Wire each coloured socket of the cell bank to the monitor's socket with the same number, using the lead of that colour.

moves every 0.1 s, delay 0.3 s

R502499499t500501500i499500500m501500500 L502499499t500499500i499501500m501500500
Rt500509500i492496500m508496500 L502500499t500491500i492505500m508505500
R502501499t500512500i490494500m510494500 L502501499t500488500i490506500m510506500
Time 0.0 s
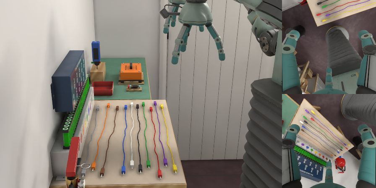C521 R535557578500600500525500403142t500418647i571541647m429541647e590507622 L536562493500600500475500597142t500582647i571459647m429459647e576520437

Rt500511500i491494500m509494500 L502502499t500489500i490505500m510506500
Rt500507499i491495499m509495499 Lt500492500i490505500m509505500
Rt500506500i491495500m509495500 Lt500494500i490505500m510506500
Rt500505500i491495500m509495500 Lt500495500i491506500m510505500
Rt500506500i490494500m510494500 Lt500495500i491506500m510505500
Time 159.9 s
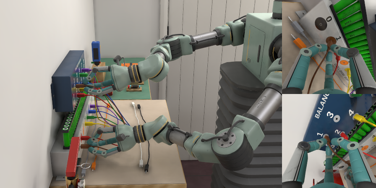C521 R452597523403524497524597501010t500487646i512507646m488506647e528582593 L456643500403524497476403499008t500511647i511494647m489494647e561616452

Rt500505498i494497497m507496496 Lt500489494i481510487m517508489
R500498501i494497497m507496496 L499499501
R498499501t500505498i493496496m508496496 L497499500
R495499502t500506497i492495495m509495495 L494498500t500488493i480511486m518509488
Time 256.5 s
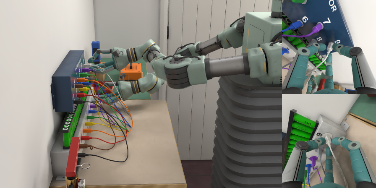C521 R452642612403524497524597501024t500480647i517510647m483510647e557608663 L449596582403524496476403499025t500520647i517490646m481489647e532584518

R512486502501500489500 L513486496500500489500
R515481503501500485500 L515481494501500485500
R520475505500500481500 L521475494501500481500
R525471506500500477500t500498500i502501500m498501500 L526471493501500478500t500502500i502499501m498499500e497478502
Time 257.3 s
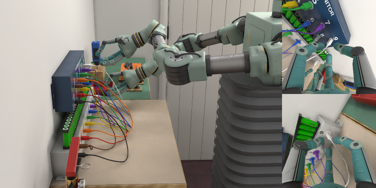C521 R463632615414550497550586501031t500476647i520512647m480512647e557592672 L460587580414551497449414498032t500524647i520488647m480488647e530577517

R548456514500500491500e520464524 L548455486e496448484
R544461513500500495500 L544460486500500496500e497437475
R536468511 L537468487e501438476
R527475508 L529475488e504449482
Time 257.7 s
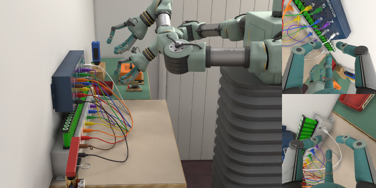C521 R478618620424565497565576503041t500471647i524514647m475514647e561578680 L476572577425566498434425497041t500528647i525485647m476486647e529565516

R517484505 L519486492
R509491502
hold
hold
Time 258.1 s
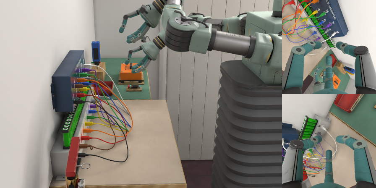C521 R488609623426567498567574502041t500471647i524514647m475514647e567572685 L486564574425567498433425498041t500528647i525485647m475486647e530547509

L502498498
hold
hold
hold
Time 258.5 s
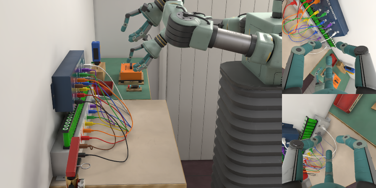C521 R489609624426567498567574502041t500471647i524514647m475514647e567572686 L486563574426567498433426498041t500528647i525485647m475486647e530546508

hold
L501499499
hold
hold
hold
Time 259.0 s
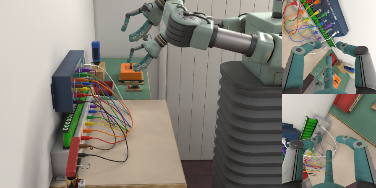C521 R489609624426567498567574502041t500471647i524514647m475514647e567572686 L487563573426567498433426498041t500528647i525485647m475486647e530546508

hold
hold
hold
hold
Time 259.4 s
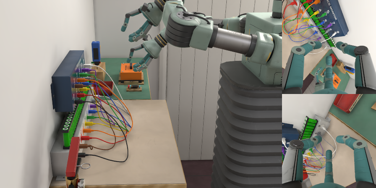C521 R489609624426567498567574502041t500471647i524514647m475514647e567572686 L487563574426567498433426498041t500528647i525485647m475486647e530546508

hold
R501498499
hold
hold
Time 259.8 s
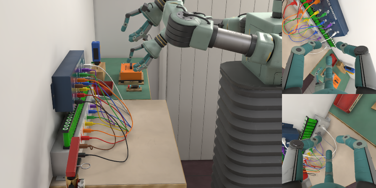C521 R489609624426567498567574502041t500471647i524514647m475514647e567572686 L487563574426567498433426498041t500528647i525485647m475486647e530546508

done
